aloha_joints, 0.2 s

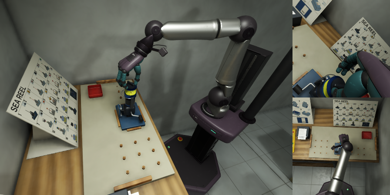R joints 36 9 2 87 21 53 -37, 508 -218 1099, 0 0 -100, 100 -8 0, 35, tips 15 16 125, 24 65 125, 6 68 126, -10 40 66, -21 39 60. Torso joints 575. Base. Camera 809 232 1484, -52 -57 -64, -79 61 9
[0.621, 0.149, 0.031, 1.510, 0.369, 0.932, -0.649, 0.37, 0.015, 0.016, 0.125, 0.024, 0.065, 0.125, 0.006, 0.068, 0.126, -0.010, 0.040, 0.066, -0.021, 0.039, 0.060, 0.575, 0.000, 0.000, 0.000]

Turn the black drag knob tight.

[0.641, 0.142, 0.026, 1.519, 0.392, 0.946, -0.695, 0.32, 0.015, 0.023, 0.124, 0.024, 0.066, 0.125, 0.006, 0.065, 0.126, -0.010, 0.040, 0.065, -0.021, 0.039, 0.059, 0.575, 0.000, 0.000, 0.000]
